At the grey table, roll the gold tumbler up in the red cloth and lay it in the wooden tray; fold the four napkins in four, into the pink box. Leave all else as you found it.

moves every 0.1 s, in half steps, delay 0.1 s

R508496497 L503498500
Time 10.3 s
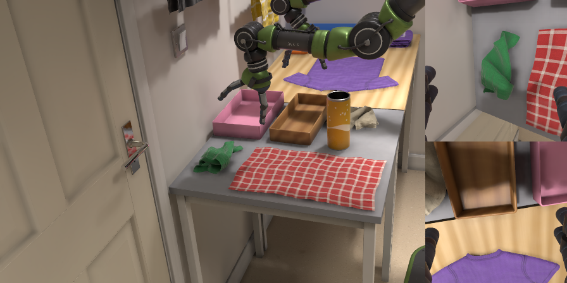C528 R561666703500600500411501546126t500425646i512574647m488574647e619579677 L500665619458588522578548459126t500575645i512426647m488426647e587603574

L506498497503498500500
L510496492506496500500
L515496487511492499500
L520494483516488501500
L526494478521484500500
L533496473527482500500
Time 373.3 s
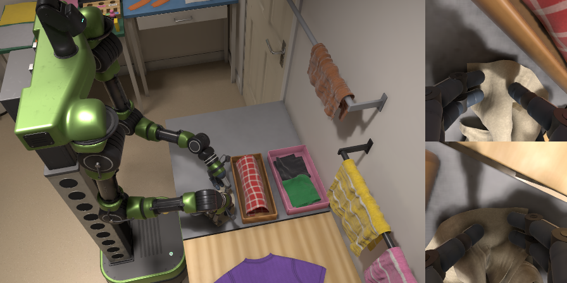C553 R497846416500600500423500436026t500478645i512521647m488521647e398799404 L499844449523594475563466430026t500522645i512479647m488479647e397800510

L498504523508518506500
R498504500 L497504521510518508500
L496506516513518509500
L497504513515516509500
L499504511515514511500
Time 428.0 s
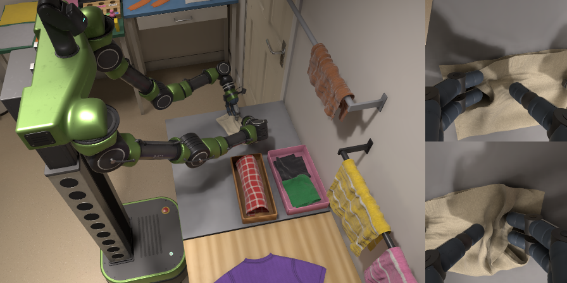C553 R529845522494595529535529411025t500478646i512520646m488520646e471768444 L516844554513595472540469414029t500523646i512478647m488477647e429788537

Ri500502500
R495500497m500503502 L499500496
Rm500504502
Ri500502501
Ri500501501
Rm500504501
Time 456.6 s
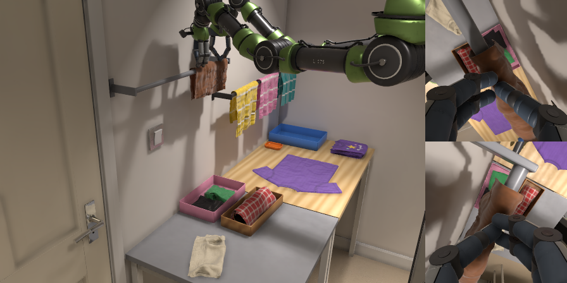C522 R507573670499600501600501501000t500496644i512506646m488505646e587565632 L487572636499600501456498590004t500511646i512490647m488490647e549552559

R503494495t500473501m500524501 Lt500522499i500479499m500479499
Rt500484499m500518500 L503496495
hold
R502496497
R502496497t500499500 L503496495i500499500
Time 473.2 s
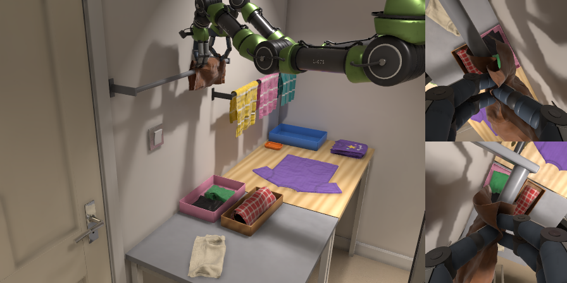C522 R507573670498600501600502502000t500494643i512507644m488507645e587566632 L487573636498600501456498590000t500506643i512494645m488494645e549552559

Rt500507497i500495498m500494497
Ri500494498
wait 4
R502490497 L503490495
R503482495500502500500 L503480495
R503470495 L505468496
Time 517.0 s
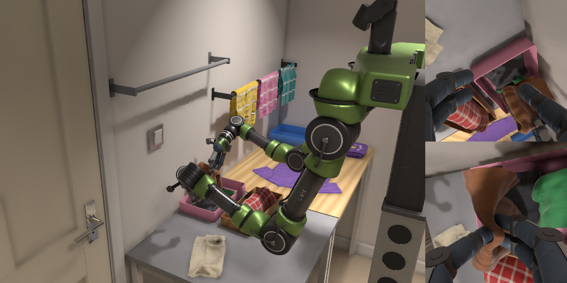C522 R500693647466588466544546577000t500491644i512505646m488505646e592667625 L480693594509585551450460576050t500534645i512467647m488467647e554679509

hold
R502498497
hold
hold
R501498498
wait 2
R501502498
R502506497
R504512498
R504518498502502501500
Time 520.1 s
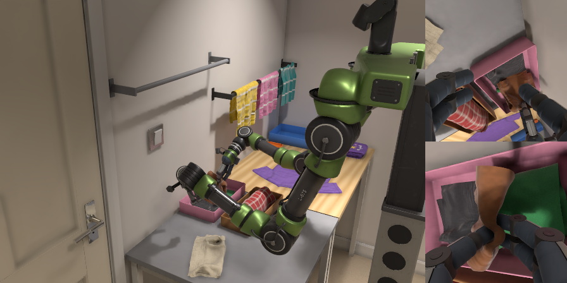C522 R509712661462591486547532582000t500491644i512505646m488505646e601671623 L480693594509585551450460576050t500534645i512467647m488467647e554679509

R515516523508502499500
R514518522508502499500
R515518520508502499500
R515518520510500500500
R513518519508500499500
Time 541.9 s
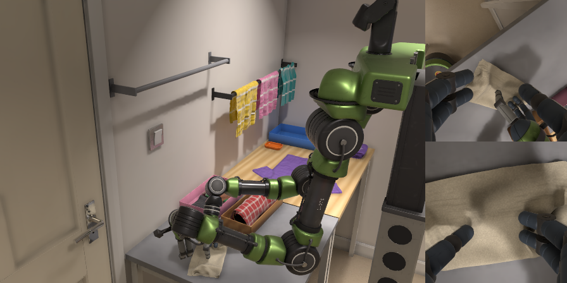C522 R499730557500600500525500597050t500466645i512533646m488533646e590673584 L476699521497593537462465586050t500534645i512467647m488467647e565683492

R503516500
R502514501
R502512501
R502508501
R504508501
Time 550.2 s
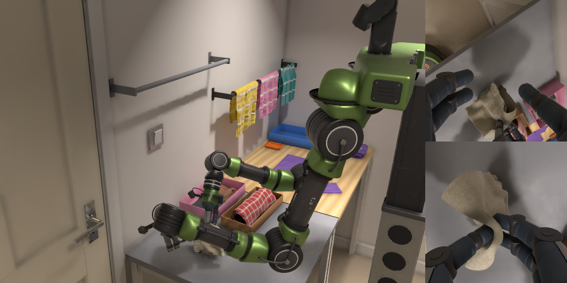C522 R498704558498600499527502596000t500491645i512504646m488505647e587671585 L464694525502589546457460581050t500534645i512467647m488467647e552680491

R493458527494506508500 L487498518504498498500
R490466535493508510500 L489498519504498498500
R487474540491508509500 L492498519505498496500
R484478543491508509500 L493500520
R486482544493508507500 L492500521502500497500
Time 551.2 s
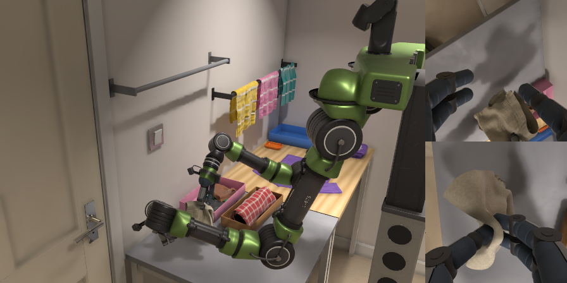C522 R492692574484598490537516591000t500491645i512504646m488505647e588672592 L460694533506586550453458578050t500534645i512467647m488467647e548678493

R485494548493506507500 L499502522504500498500
R487494547491508506500 L499500522
R487496550491508506500 L501500523502498497500
R487498550491506506500 L503500524
R487502550491506506500 L503500524502498497500
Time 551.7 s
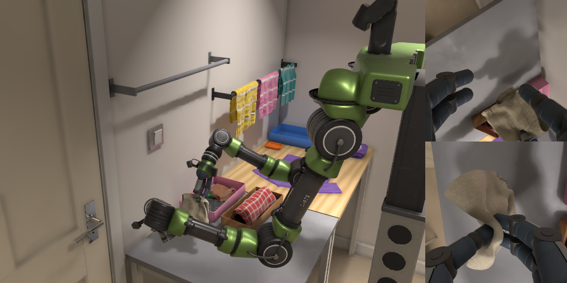C522 R488691584479597484541523588000t500491645i512504646m488505647e587671597 L459695538508585552452458576050t500534645i512467647m488467647e546678494

R489502551491506506500 L501500523
R490504549490506503500 L501500523
R490506549490504503500 L503502524501500498500
R490508549490504503500 L504502522
R490508549492504504500 L504502522501500498500
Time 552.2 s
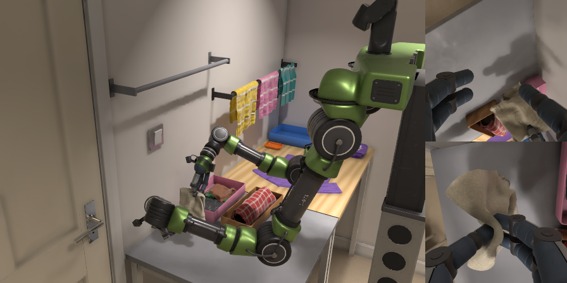C522 R484692595475594478544531584000t500491645i512504646m488505647e586670602 L459695543509584553450458576050t500534645i512467647m488467647e546678496

R490510549492504504500 L504502522501500498500
R491512547492504504500 L505502523
R494512543492504504500 L505500521501498498500
R496510537493502503500 L505500518
R498508528494502501500 L504500512501500498500
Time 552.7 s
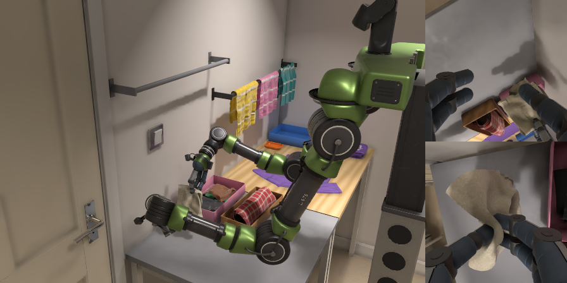C522 R482695605472592473545538581000t500491645i512504646m488505647e585668607 L459696548510584554449458575050t500534645i512467647m488467647e546678497

R498506520 L503500510
L504500505
hold
R502498501
hold
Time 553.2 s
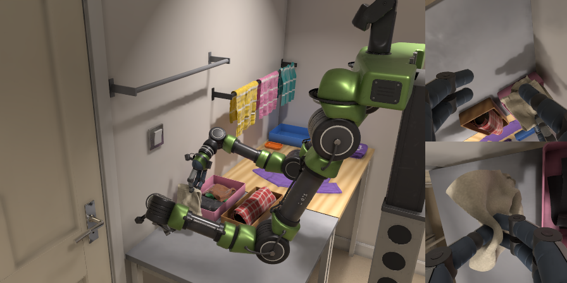C522 R481696609472591471546540579000t500491645i512504646m488505647e584667609 L459697550511583554449458575050t500534645i512467647m488467647e546678497

hold
R503498500499500502500
hold
hold
hold
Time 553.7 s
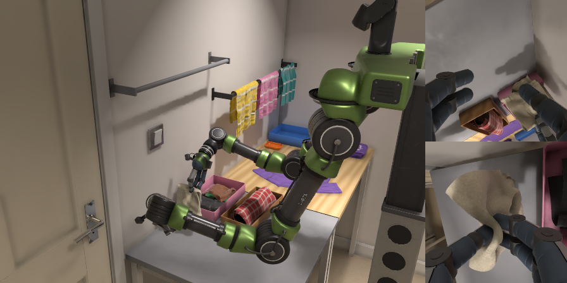C522 R481696609471591470546540579000t500491645i512504646m488505647e584667609 L459697550511583554449458575050t500534645i512467647m488467647e546678497

hold
hold
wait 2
R503502502 L502496504499500502500
R505504506 L504494508
R508506513499500502500 L507492515496500502500
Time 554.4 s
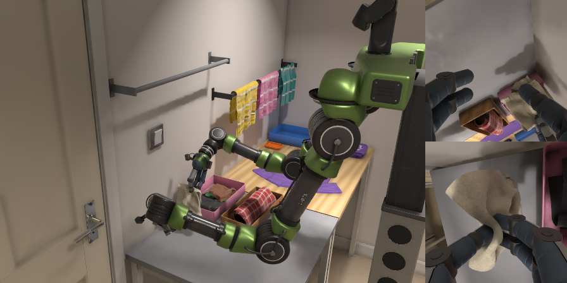C522 R481696610471591470546540579000t500491645i512504646m488505647e585667609 L459696551510584554449458575050t500534645i512467647m488467647e546678497

R510508517496498502500 L509492519495500504500
R512512521 L510490527494500505500
R513514524496500502500 L511490530493502507500
R513514526498500503500 L511490532493502507500
R515514528497500505500 L511488532493502507500
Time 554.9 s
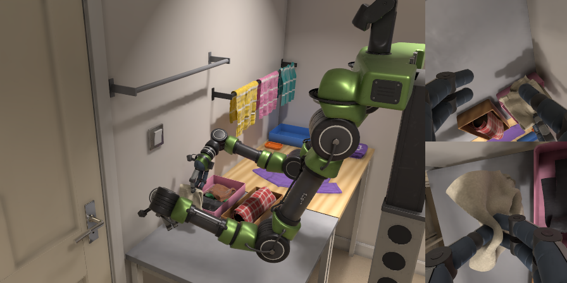C522 R482699614470590468545543579000t500491645i512504646m488505647e586668611 L461695556508586550451460577050t500534645i512467647m488467647e547678499

R515514528497500505500 L511488532493500507500
R516514526496500502500 L513488534493502507500
R516512529496500502500 L513490534493502507500
R516512529496500502500 L513490534493502507500
R516512529496500502500 L511490532493500507500
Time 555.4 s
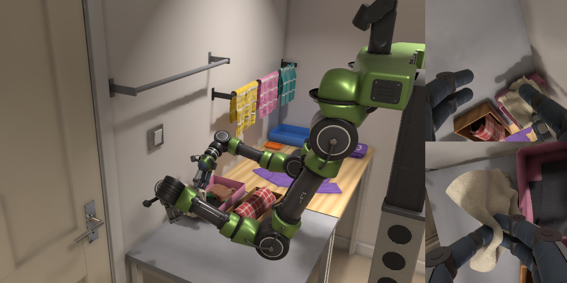C522 R485702620468588465544546577000t500491645i512504646m488505647e588668613 L463693563504589545454462580050t500534645i512467647m488467647e548678502

R518512527496500502500 L511490532493500507500
R516512526 L513490531493500507500
R516512526496500502500 L513490531494502505500
R516512526 L514490532494502505500
R516514526 L513490534495500507500
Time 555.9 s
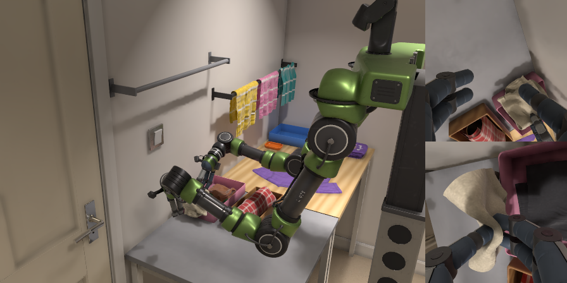C522 R488705626467587463543549576000t500491645i512504646m488505647e589668616 L465691570500592540456464583050t500534645i512467647m488467647e548678505

R516514526499500502500 L513492534494500508500
R517516524498500503500 L511492532493500507500
R515516523 L513492531493500507500
R515516523498502503500 L513492534494500505500
R515516523 L514492532495500507500
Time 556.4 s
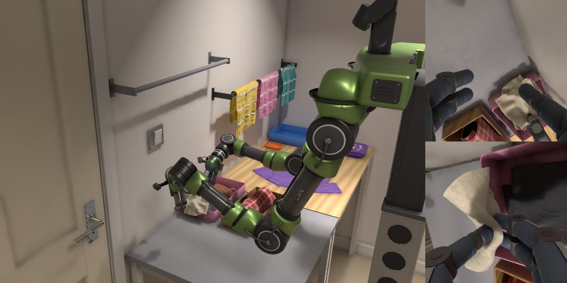C522 R492709632465585461542551575000t500491645i512504646m488505647e591668618 L467690577495594535458467584050t500534645i512467647m488467647e549677508

R517516524 L514492532494502505500
R517516524500500503500 L513492531494502505500
R515516523 L511492532494500505500
R515518523500502503500 L513494534495500507500
R515518523 L514494532494500508500
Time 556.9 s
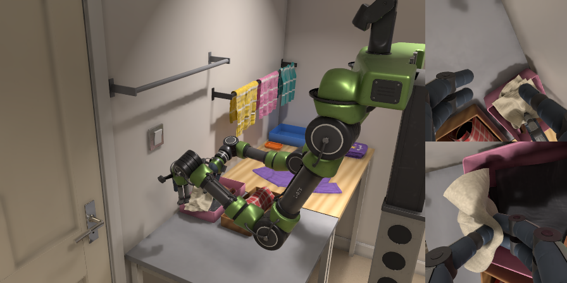C522 R495713637464585461542552575000t500491645i512504646m488505647e592668621 L469688585492595530460469586050t500534645i512467647m488467647e549677512

R515518523503502502500 L514494532494500508500
R517516522503502502500 L513492531494500505500
R515516523503502502500 L513492531494500505500
R517516522 L513494531494500505500
R515516523503502502500 L514494532495500507500
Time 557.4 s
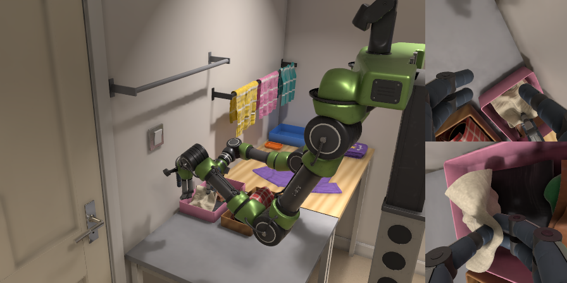C522 R498717643462585463542552574000t500491645i512504646m488505647e593668622 L472687592487596526461471588050t500534645i512467647m488467647e549676516

R515514523 L515496530495500507500
R515514520504502501500 L513494526497500505500
R513510516506500499500 L511496522497500505500
R509508511506500499500 L507496517498500503500
R507504507 L506498512
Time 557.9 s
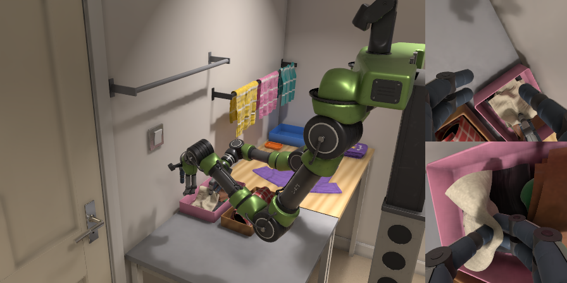C522 R501721648461585466542550576000t500491645i512504646m488505647e595668624 L474687598483596522463473589050t500534645i512467647m488467647e549675519

R505502503 L504496505499500502500
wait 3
L501500498
hold
R500498497
hold
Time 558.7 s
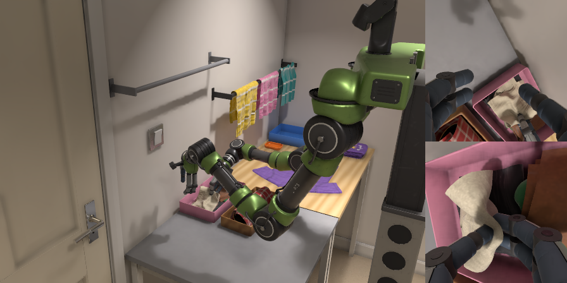C522 R501721649461586466543549576000t500491645i512504646m488505647e595668624 L474687600482596521463473589050t500534645i512467647m488467647e549675520

R501498496
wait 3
R501496498
R500496500503500500500t500510494i500494496m500493496
R502494501505500496500t500493499i500511499m500510499
R503494502508500496500t500481500i500521500m500521500
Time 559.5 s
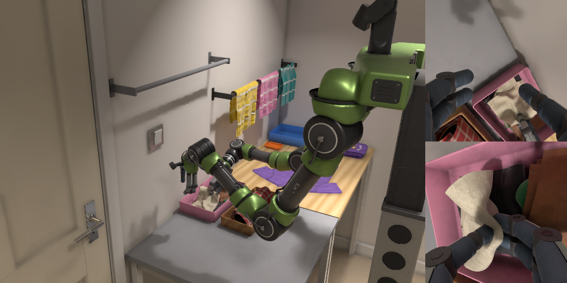C522 R501721648461586467543549576000t500491645i512504646m488505647e595668624 L474687600482596521463473589050t500534645i512467647m488467647e549675520

R504494501508502496500t500478501i500524501m500524500
R504494501507502497500t500484501
R503494500507500497500t500494500i500508500m500508500
R504494501505500496500t500499500
R503494502506500495500
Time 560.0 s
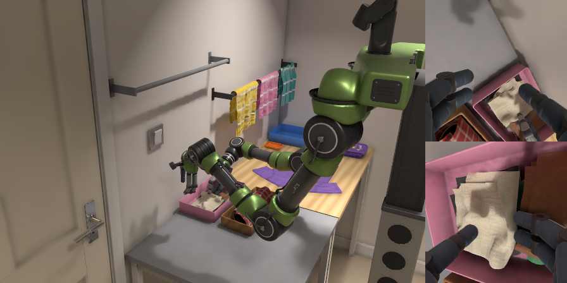C522 R501720649463589472545543578040t500471645i512528647m488528646e595669623 L474687600482596521463473589050t500534645i512467647m488467647e549675520

R503494502508500496500
R503494502508500496500
R504494501507500497500
R504494501505500496500
R503496500504500498500
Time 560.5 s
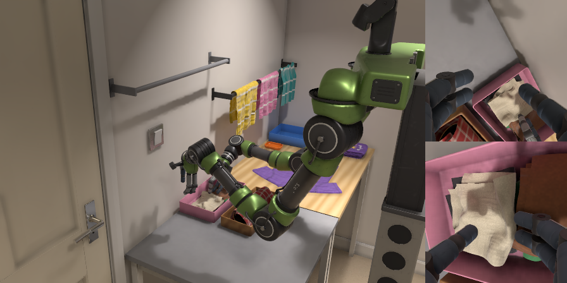C522 R502719650466591476546538580040t500471645i512528646m488528646e595669622 L474687600482596521463473589050t500534645i512467647m488467647e549675520

hold
hold
hold
R503490500504500498500
R505484503505500496500
R507476505509500494500
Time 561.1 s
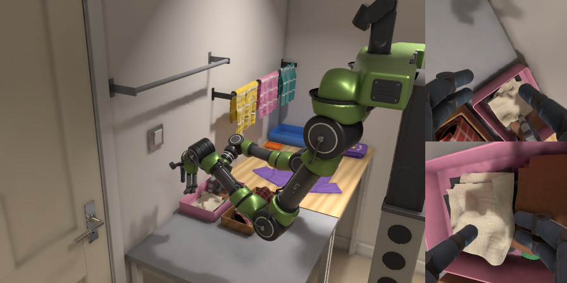C522 R502719650467592478546536581040t500471645i512528646m488528646e595669622 L474687600482596521463473589050t500534645i512467647m488467647e549675520

R509468509512500494500
R508458506516500492500
R507448505520500489500
R504444498521500488500
R502442497522500489500
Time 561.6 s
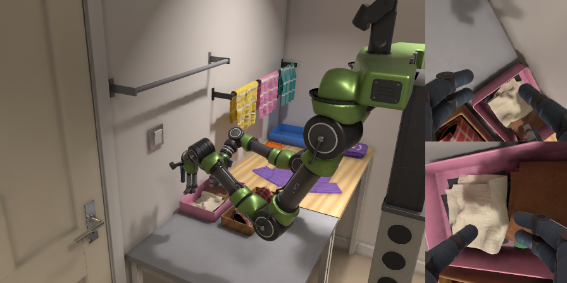C522 R504712652473595487548525584040t500471645i512528646m488528646e595670620 L474687600482596521463473589050t500534645i512467647m488467647e549675520

R503442492522500489500
R501442491521500491500
R502442490521500491500
R502444490521500491500
R504450488519500491500
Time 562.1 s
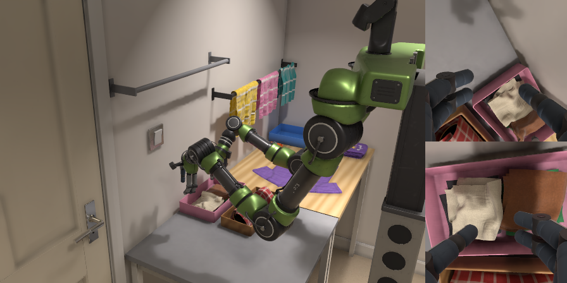C522 R504699652480598504549506587040t500471645i512528646m488528646e593669618 L474687600482596521463473589050t500534645i512467647m488467647e549675520

R504458488517500493500
R502468490513500495500
R501476491
R501484496504500498500
hold
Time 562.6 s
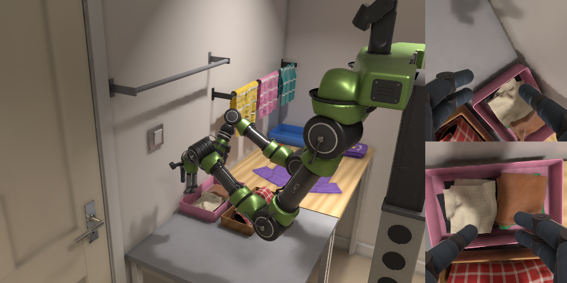C522 R505691650485598516549493587040t500471645i512528646m488528646e590669616 L474687600482596521463473589050t500534645i512467647m488467647e549675520

hold
hold
R508496496500502503500t500495500i500505500m500505500 L504496491499502502500t500504500i500496500m500496500
R513492495501504506500t500487500i500514500m500513500 L507492483499504504500t500513500i500487500m500487500
R523486492500504507500t500479500i500521500m500521500 L510488473497504508500t500521500i500479500m500479500
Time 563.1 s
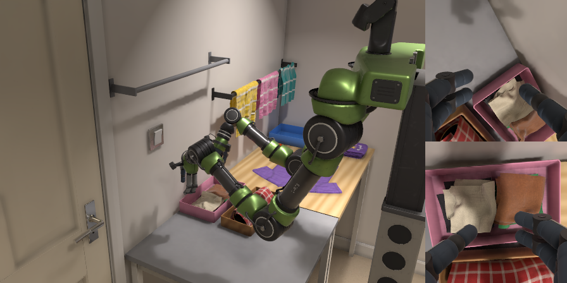C522 R505690650485597517550493586044t500469645i512530646m488530646e590669616 L474686599482596521464473589053t500536645i512465647m488465647e550675520

R529480491500506510500t500474500i500526500m500526500 L513484465498506510500t500521500i500479500m500479500
R537476489500506514500t500481500 L515482454497506515500
R544474487498508516500 L519480445497508515500
R549472486500508517500 L521480439497508518500
R550472484500510517500 L521478439497510518500
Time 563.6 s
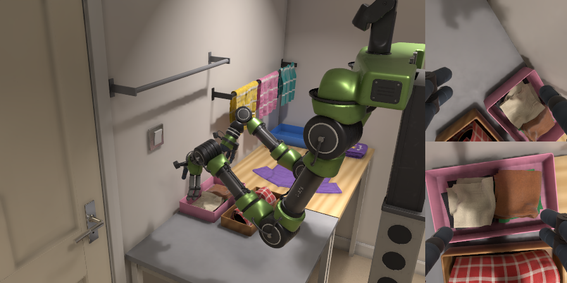C522 R512685648477596517554498584098t500442645i512557647m488557647e597673613 L477683590474594520470472591098t500558645i512443647m488443647e554678515

R551472487502510518500 L523480440498510516500
R549474486500508517500 L524480441498508513500
R551476487503508517500 L525480440500506514500
R552478485503508517500 L527480441500506514500
R553478484503508517500 L528480439501506513500
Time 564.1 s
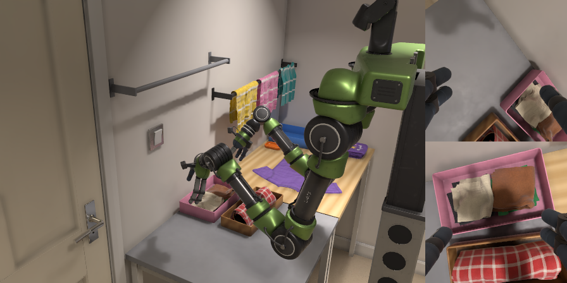C522 R523680645465592520560505580099t500441645i512558646m488558646e609679608 L482678577464591522480470593099t500559645i512443647m488442647e562681507

R552478485503508517500 L530482440501506513500
R554478486505508518500 L529482442502506511500
R554480486506508516500 L530482443502506511500
R554482486506508516500 L530482443502504511500
R552482488506508516500 L532484444502504511500
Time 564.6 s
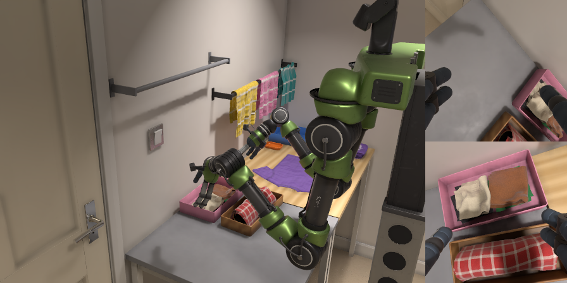C522 R534675642455586525564511576099t500441645i512558646m488558646e622682600 L488674564456587524487467594099t500559645i512443647m488442647e572683498

R548486487504506515500 L529486449503504510500
R541488490505506513500 L526488457
R533492491505504511500 L521490466502502504500
R523494495503504507500 L514494476
L509496487
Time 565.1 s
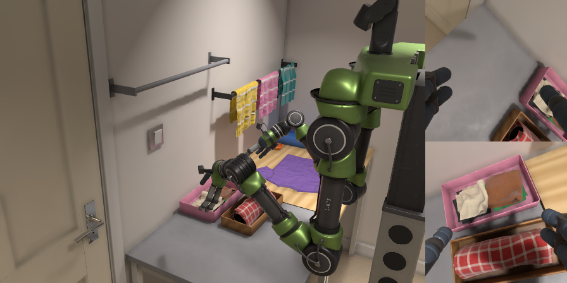C522 R543672640447579530565515574100t500441645i512558646m488558646e633684591 L494672555452583527492465593099t500559645i512443647m488442647e582684492

R507498497 L505498493502500501500
L502498497
R503498500
hold
hold
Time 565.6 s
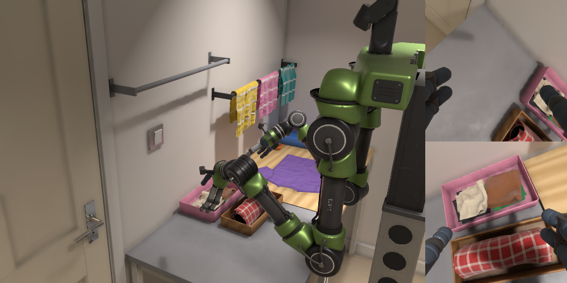C522 R544672640447579531566516574100t500441645i512558646m488558646e634684589 L494671554452583528492464593099t500559645i512443647m488442647e584684491

hold
hold
hold
hold
hold
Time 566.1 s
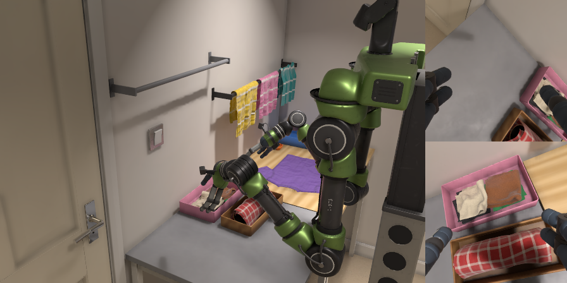C522 R544672640447579531566516574100t500441645i512558646m488558646e634684589 L494671554452583528492464593099t500559645i512443647m488442647e584684491

done
